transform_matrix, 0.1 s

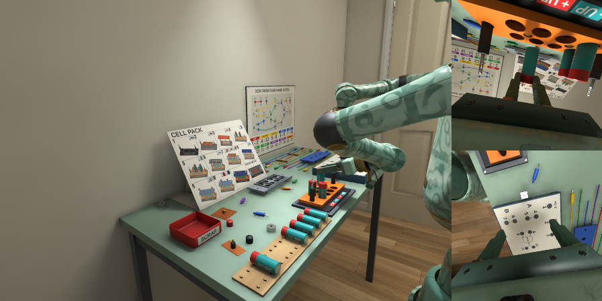R 422 -302 154, 0 0 -100, 99 -12 0, 92. L 441 -61 103, 93 -12 -35, 13 99 0, 25. Base. Camera 223 840 388, 57 -79 -22, -82 -57 -5
right matrix: 0.116 0.993 0.005 0.422 0.993 -0.116 0.000 -0.302 0.000 0.005 -1.000 0.154; gripper: 0.092
left matrix: -0.344 0.129 0.930 0.441 0.042 0.992 -0.122 -0.061 -0.938 -0.003 -0.347 0.103; gripper: 0.025
base: 0.000 0.000 0.000

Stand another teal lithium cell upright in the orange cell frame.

right matrix: 0.116 0.993 0.004 0.422 0.993 -0.116 0.000 -0.302 0.000 0.004 -1.000 0.154
left matrix: -0.350 0.128 0.928 0.440 0.044 0.992 -0.121 -0.060 -0.936 -0.002 -0.352 0.100; gripper: 0.000
